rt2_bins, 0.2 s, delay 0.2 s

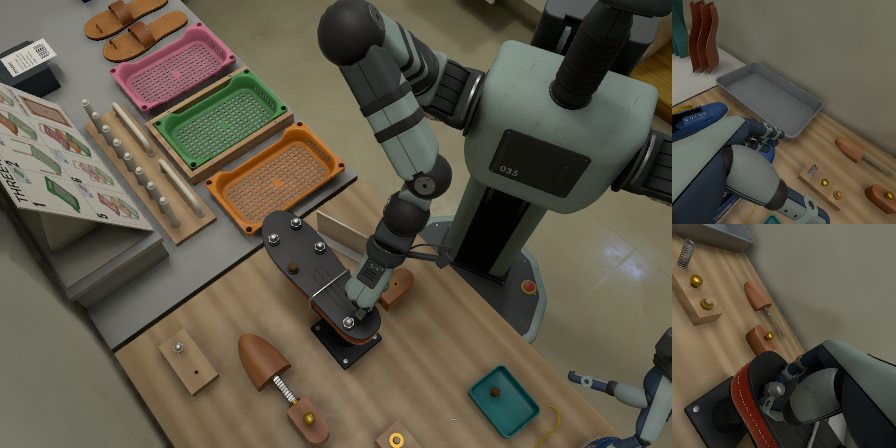R 453 -169 185, 1 -2 -100, 98 -21 1, 10, tips 14 24 105, 13 55 105, 5 37 53, -8 35 48. L 530 157 355, 24 -75 -61, -78 -52 33, 81, tips 13 10 103, 18 -89 104, 3 -89 105, -11 -90 102. Base. Camera 775 -75 1093, -43 -21 -88, -43 90 0

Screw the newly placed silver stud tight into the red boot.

0 128 127 127 128 130 202 202 128 128 128 128 128 128 128 127 131 128 129 130 128 127 128 128 128 128 0 128 128 128 128 128 128 128 128 128 128 128 128 128 128 128
